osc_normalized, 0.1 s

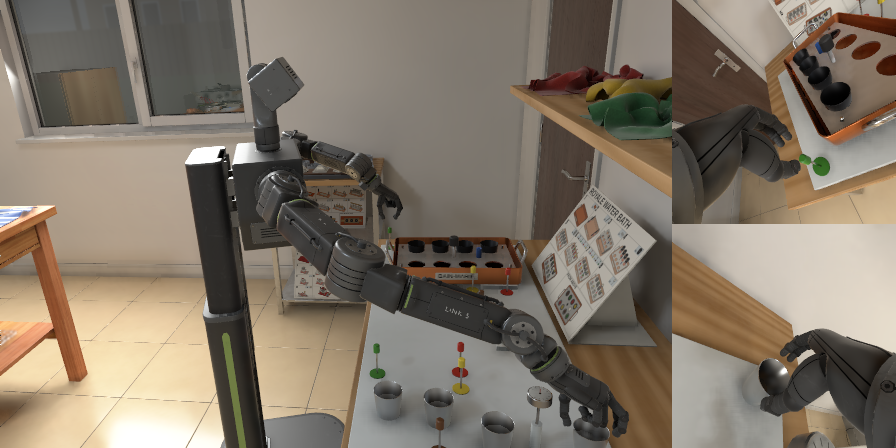R 543 -684 76, 14 -10 -99, 79 -59 17, 61, tips 13 3 104, 20 76 105, 5 76 105, -9 34 56, -18 33 50. L 432 276 129, -1 0 -100, -99 11 1, 27, tips 13 -20 104, 20 -60 105, 5 -59 105, -8 -34 56, -18 -33 50. Base. Camera 61 -1298 709, 11 93 -35, 99 -14 -6

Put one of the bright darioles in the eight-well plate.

[0.000, 0.000, 0.000, 0.000, 0.000, 0.000, -0.27, 0.001, 0.019, 0.000, 0.000, -0.010, 0.000, 0.000, -0.009, -0.004, 0.000, 0.000, 0.000, 0.000, 0.000, 0.000, 0.000, 0.000, 0.000, 0.000, 0.000, 0.000, 0.32, 0.000, 0.000, 0.000, 0.000, 0.000, 0.000, 0.000, 0.000, 0.000, 0.000, 0.000, 0.000, 0.000, 0.000, 0.000, 0.000, 0.000, 0.000]
